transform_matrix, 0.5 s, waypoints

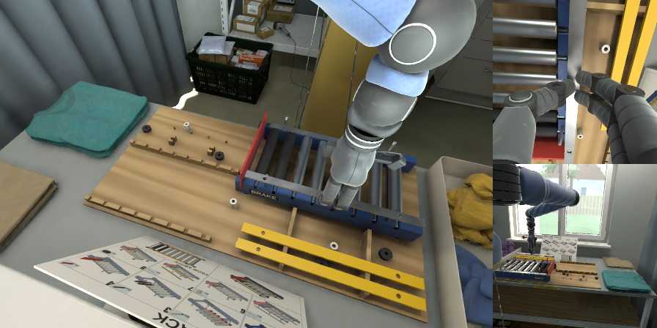R 788 -105 160, 1 0 -100, 100 -8 1, 0, tips 0 -11 176, 15 10 178, -15 10 178. Base. Camera 1105 -226 653, -57 -14 -81, -24 97 0
matrix: 0.077 0.997 0.012 0.788 0.997 -0.077 0.004 -0.105 0.005 0.012 -1.000 0.160; gripper: 0.000; thumb: 0.000 -0.011 0.176; index: 0.015 0.010 0.178; middle: -0.015 0.010 0.178
base: 0.000 0.000 0.000

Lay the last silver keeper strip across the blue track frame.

matrix: 0.077 0.997 0.008 0.767 0.997 -0.077 0.002 -0.104 0.002 0.007 -1.000 0.154; thumb: 0.000 0.009 0.166; index: 0.015 -0.007 0.170; middle: -0.015 -0.006 0.170
